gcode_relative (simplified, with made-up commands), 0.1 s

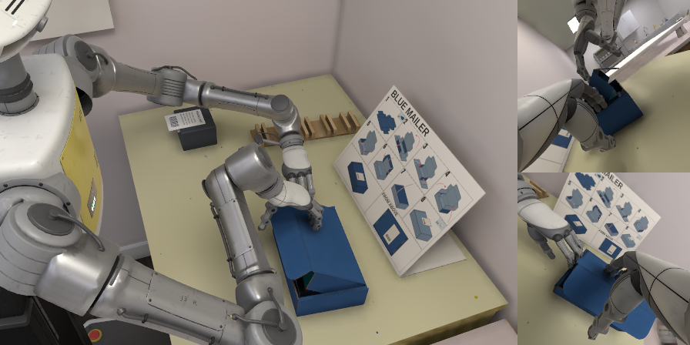R 523 26 155, -9 0 -100, 100 4 -9, 104, tips 9 -11 133, 25 113 134, 7 112 135, -11 113 131. L 577 155 66, 2 -51 -86, -3 86 -51, 60, tips 12 -13 134, 24 -88 135, 6 -89 135, -11 -89 131. Base. Camera 328 -710 1074, 12 70 -71, 99 -16 1

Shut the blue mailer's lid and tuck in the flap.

T2 G91 G1 X0.0 Y0.0 Z0.0 A0.0 B0.0 C0.0 S44.4
